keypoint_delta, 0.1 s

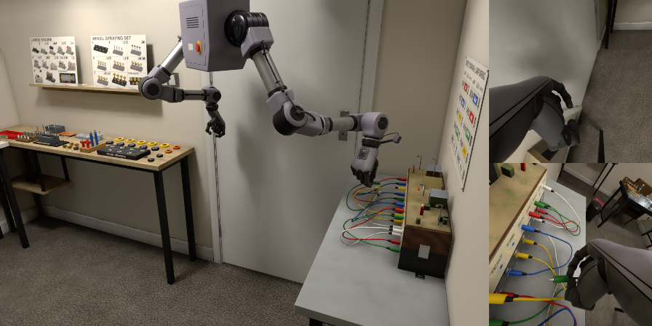R 439 529 1145, 24 96 14, -68 27 -68, 0, tips 14 38 107, 21 51 110, 5 45 63, -12 42 56, -28 40 51. L -180 509 1749, -43 88 -21, -77 -48 -41, 11, tips 15 -28 108, 22 -64 110, 5 -44 74, -11 -40 66, -27 -38 59. Base. Camera 646, -1 35 94, 100 3 0

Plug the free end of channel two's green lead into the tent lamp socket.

R510508494504500494501500498t503508497i499492494m500500500r500499500l500500500 L500500500496498499503502503t499500500i500500500m500500499r500499499l500500500 B500500500
